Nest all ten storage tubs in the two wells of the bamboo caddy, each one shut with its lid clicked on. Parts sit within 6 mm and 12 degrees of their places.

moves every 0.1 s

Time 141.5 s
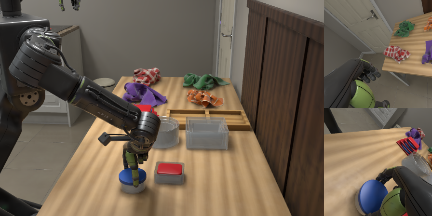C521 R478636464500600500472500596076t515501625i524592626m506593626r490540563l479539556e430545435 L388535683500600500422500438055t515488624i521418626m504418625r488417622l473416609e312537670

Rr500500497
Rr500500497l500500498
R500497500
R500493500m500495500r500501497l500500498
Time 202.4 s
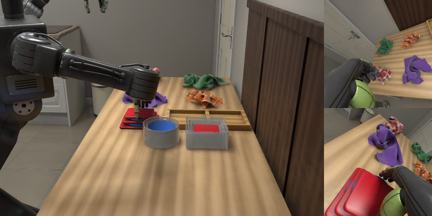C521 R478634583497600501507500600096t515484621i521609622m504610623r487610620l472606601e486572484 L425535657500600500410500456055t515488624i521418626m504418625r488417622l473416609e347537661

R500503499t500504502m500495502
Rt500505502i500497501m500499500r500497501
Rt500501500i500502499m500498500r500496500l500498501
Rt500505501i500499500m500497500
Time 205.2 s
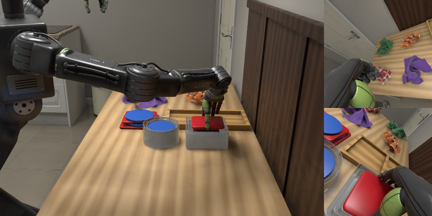C521 R544624537497600501507500600096t515488623i521604625m504603625r487603622l472596606e486566471 L425535657500600500410500456055t515488624i521418626m504418625r488417622l473416609e347537661

Ri499495501m500497500r501498500
hold
hold
R499500499500499501500
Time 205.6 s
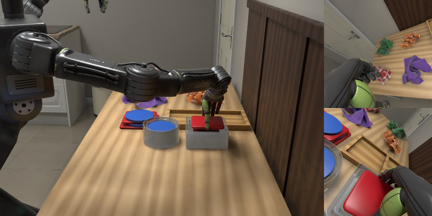C521 R544624537497600500507500600096t516488623i520603625m504603625r488603621l472596606e485566471 L425535657500600500410500456055t515488624i521418626m504418625r488417622l473416609e347537661

R498500498500499503500
hold
Rt499507502i500496501m500498500
Rt500502500i500499500m500499500r500499500
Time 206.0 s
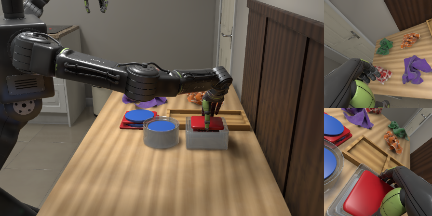C521 R543624537495600500506500600096t515488623i520603625m504603625r488603621l472596606e486566472 L425535657500600500410500456055t515488624i521418626m504418625r488417622l473416609e347537661

Rt500499500i500501500m500501500r500501500l500501500
Rt500496498i500502499m500504500r500503500l500502499
Rt500495498i500504499m500505500r500505500l500504498
R499498499t500497498i500504498m500505499r500505499l500504498
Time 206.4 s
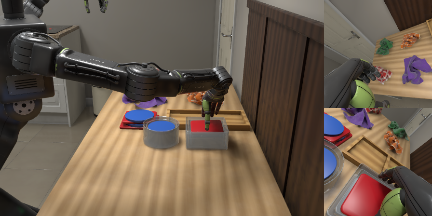C521 R543624537495600500506500600096t516483621i520607624m504607625r487607621l473598606e486566472 L425535657500600500410500456055t515488624i521418626m504418625r488417622l473416609e347537661

R499496498t500501500i500505498r500504499l500507496
R499496496501501498500i500501499l499512493
R499497495502502497500t499506503i501494502m500493501r500493501l500496502
R499499496501501498500t499511503i501487501m500487501r500487501l500490505
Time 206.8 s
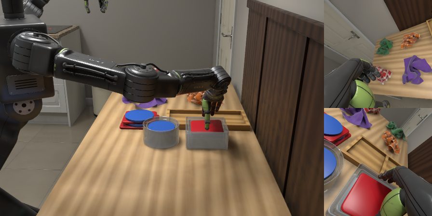C521 R543623535498600502508498600096t515487622i521602625m504606625r487606621l472602604e485566469 L425535657500600500410500456055t515488624i521418626m504418625r488417622l473416609e347537661

Rt500511503i501488501l500491505
Rt500509501i500491499m500487500r500488500l500490504
Rt500513500i500491499m500487500r500488500l500491502
Rt500511500i500491500m500488500r500488500l500495502
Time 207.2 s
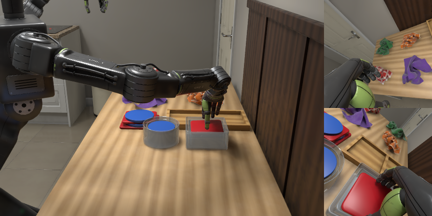C521 R543624535498600502508499600071t515502624i521588625m504589625r487589622l473588609e485566468 L425535657500600500410500456055t515488624i521418626m504418625r488417622l473416609e347537661

R499498499t500512500i500495500m500495500r500495500l500496500
Rt500505500i500497500m500496500r500496500
Rt500504500
R499499499501500499500t500502500i500497500m500498500
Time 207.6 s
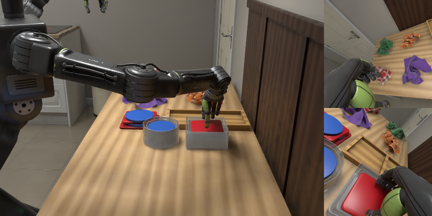C521 R543623535498600502508498600058t515510624i521583625m504583625r488584622l473585609e485566468 L425535657500600500410500456055t515488624i521418626m504418625r488417622l473416609e347537661

R497500499503500497500t500499500i500499500m500500501
R495502499506500495500t500501500
R495503499506500495500i500501500
R496504499505500496500t500501500m500499500
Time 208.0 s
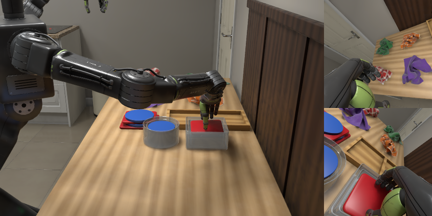C521 R542625535504600508507492599058t515510624i521582625m504584626r488583622l472585609e483568463 L425535657500600500410500456055t515488624i521418626m504418625r488417622l473416609e347537661

R498503500
R499503500
R499501502
R499500503
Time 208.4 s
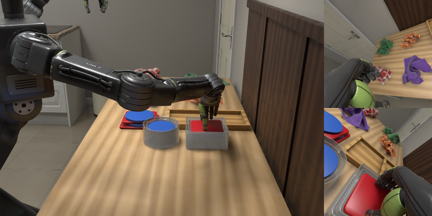C521 R542626536506599510507490599058t515510624i521583625m504583626r488583622l472585609e482569462 L425535657500600500410500456055t515488624i521418626m504418625r488417622l473416609e347537661

R499499503
R500499503
R500499503
hold
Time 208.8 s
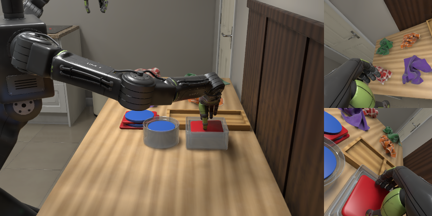C521 R542626538505599510507490599058t515510624i521583625m504583626r488583622l472585609e483570463 L425535657500600500410500456055t515488624i521418626m504418625r488417622l473416609e347537661

R500500500t500501500
R502500500
R503499500t500502500
R503499499
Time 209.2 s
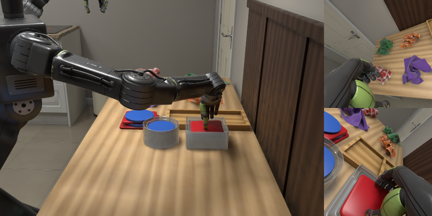C521 R543626538505599510507490599057t516511624i521583625m504583626r488583622l472585609e483570464 L425535657500600500410500456055t515488624i521418626m504418625r488417622l473416609e347537661

R502500499
R501500499
Rt499500500
hold
R499496499
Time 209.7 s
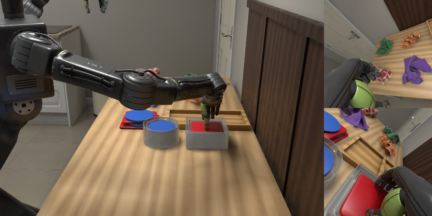C521 R544626538506599510507490599056t515512624i521583625m504583626r488583622l472585609e483570465 L425535657500600500410500456055t515488624i521418626m504418625r488417622l473416609e347537661

R500494499t500499500
hold
hold
hold
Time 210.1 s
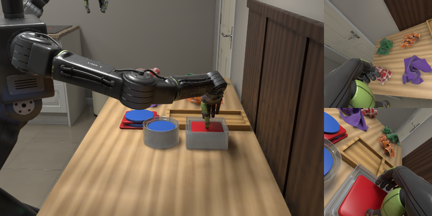C521 R544625538506599510507490599057t515511624i521583625m504583626r488583622l472585609e483569465 L425535657500600500410500456055t515488624i521418626m504418625r488417622l473416609e347537661

R499503495495499504500
R500508492491499508500
R500511494494500506500
R499513497
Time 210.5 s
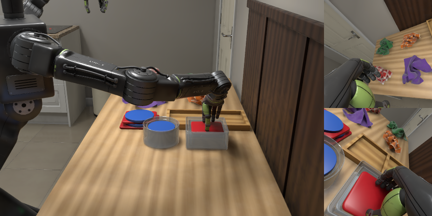C521 R544627536498600503507498600057t515511624i521583625m504583625r488583622l472585609e485569470 L425535657500600500410500456055t515488624i521418626m504418625r488417622l473416609e347537661

R498518497499500500500
R498523497m500501500
R499526496
R499528495t500502501
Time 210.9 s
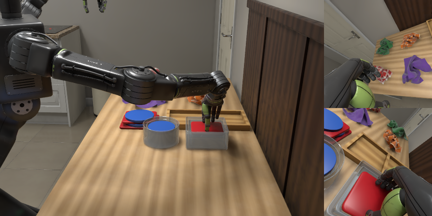C521 R544627536499600502507498600058t515509624i521583625m504581624r488583622l472585609e485569472 L423535657501600500410501456055t515488624i521418626m504418625r488417622l473416609e347536661

Rt500503501
R504502500500500501500m499503501
hold
hold
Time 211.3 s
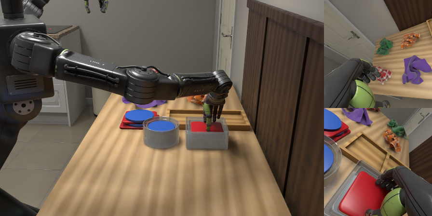C521 R545627537498600501507499600058t516510625i521583625m504583625r488583622l472585609e485569473 L425535657500600500410500456055t515488624i521418626m504418625r488417622l473416609e347536661

R498503498501500499500t499501500
hold
hold
R499502498m501500500
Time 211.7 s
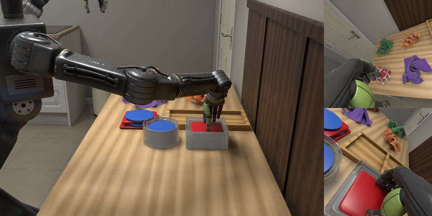C521 R545627537499600501507499600058t515511625i521583625m503584625r488583622l472585609e485569472 L424535657500600500410500456055t515488624i521418626m504418625r488417622l473416609e347537661

R499501498
R499500498m501499500
hold
R497499497501500500500m500499500
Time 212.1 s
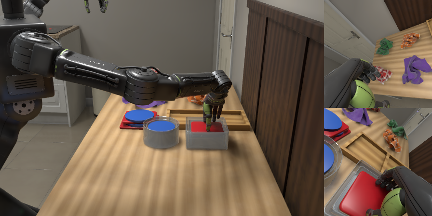C521 R545627536498600501507499600057t515511625i521583625m504583625r488583622l472585609e485569472 L425535657500600500410500456055t515488624i521418626m504418625r488417622l473416609e347537661

R494498495502499501500
R494495495
R497493497t501499499
R499488499t501499500 L499499499
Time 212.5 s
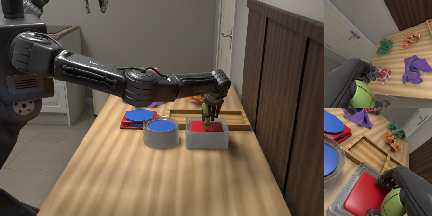C521 R543626535497600503506498600057t515511624i521583625m504583625r488583622l472585609e485569469 L425535657500600500410500456055t515488624i521418626m504418625r488417622l473416609e347537661

R499485500t501496500i500503500m500503500r500504500l500503500
R493488504t500484500i500515500m500515500r500516500l500512497
R483495509t500476498i500526497m500522500r500523499l500519492
R471499517t500471493i500533489m500534491r500528493l499527483e498497489
